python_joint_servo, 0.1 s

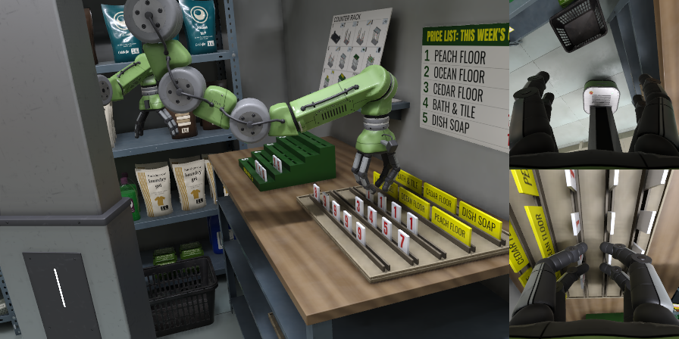R joints 78 14 33 60 129 137 -64, 185 -676 107, 0 1 -100, -40 92 1, 17, tips 18 -17 147, 18 16 147, -18 16 147, -18 -17 146. L joints -10 34 31 40 48 -132 148, 639 102 167, 0 0 -100, 0 -100 0, 126, tips 18 74 147, 18 -74 147, -18 -74 147, -18 74 147. Torso joints 790. Base. Camera -852 -596 503, 93 20 -31, 18 -98 -9
right.servo_j([1.363, 0.242, 0.580, 1.046, 2.243, 2.394, -1.109])
right.gripper.move(0.017)
right.move_thumb(0.018, -0.017, 0.147)
right.move_index(0.018, 0.016, 0.147)
right.move_middle(-0.018, 0.016, 0.147)
right.move_ring(-0.018, -0.017, 0.146)
left.servo_j([-0.168, 0.585, 0.547, 0.696, 0.846, -2.308, 2.584])
left.gripper.move(0.126)
left.move_thumb(0.018, 0.074, 0.147)
left.move_index(0.018, -0.074, 0.147)
left.move_middle(-0.018, -0.074, 0.147)
left.move_ring(-0.018, 0.074, 0.147)
torso.move(0.790)
base.move(0.000, 0.000, 0.000)

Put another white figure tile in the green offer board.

right.servo_j([1.449, 0.369, 0.496, 0.953, 2.306, 2.296, -1.127])
right.move_thumb(0.018, -0.017, 0.146)
right.move_index(0.018, 0.017, 0.146)
right.move_middle(-0.018, 0.016, 0.146)
